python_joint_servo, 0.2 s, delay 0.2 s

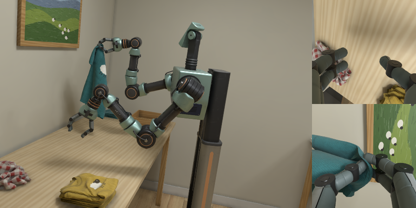R joints 61 13 123 4 -105 6, 601 -313 600, 97 -15 -21, 20 -2 98, 0, tips 0 -3 142, 12 7 145, -12 6 145. L joints 30 -7 105 -7 -110 -2, 599 205 187, 42 0 -91, -91 0 -42, 51, tips 0 34 146, 12 -34 147, -12 -34 147. Torso joints 712. Base. Camera 310 1605 646, -6 -98 -19, -99 3 12
right.servo_j([1.060, 0.234, 2.142, 0.073, -1.840, 0.112])
right.gripper.move(0.000)
right.move_thumb(0.000, -0.003, 0.142)
right.move_index(0.012, 0.007, 0.145)
right.move_middle(-0.012, 0.006, 0.145)
left.servo_j([0.515, -0.122, 1.841, -0.126, -1.915, -0.036])
left.gripper.move(0.051)
left.move_thumb(0.000, 0.034, 0.146)
left.move_index(0.012, -0.034, 0.147)
left.move_middle(-0.012, -0.034, 0.147)
torso.move(0.712)
base.move(0.000, 0.000, 0.000)

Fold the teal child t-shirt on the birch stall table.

right.servo_j([1.057, 0.243, 2.138, 0.083, -1.834, 0.118])
right.move_thumb(0.000, 0.015, 0.131)
right.move_index(0.012, -0.010, 0.137)
right.move_middle(-0.012, -0.010, 0.136)
left.servo_j([0.518, -0.127, 1.836, -0.133, -1.913, -0.038])
left.gripper.move(0.050)
left.move_thumb(0.000, 0.035, 0.146)
base.move(-0.026, 0.062, 0.048)
